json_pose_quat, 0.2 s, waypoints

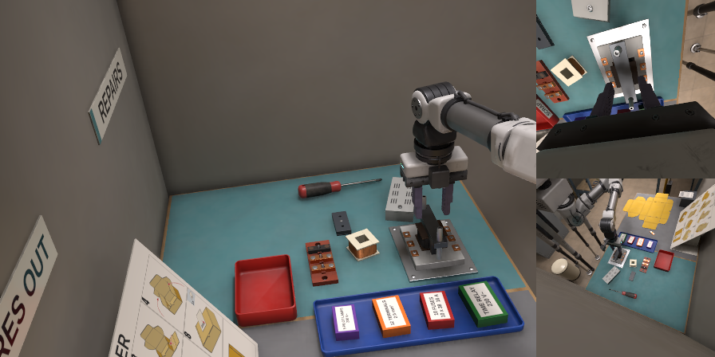R 565 -79 102, 0 0 -100, -100 0 0, 42. Base. Camera 846 821 785, 2 -85 -53, -99 6 -13
{"arm": {"position": [0.565, -0.079, 0.102], "rotation": [0.000, -0.707, 0.707, -0.002], "gripper": 0.042}, "base": [0.000, 0.000, 0.000]}

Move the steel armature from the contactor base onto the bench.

{"arm": {"position": [0.565, -0.079, 0.097], "rotation": [0.000, -0.707, 0.707, -0.001]}}
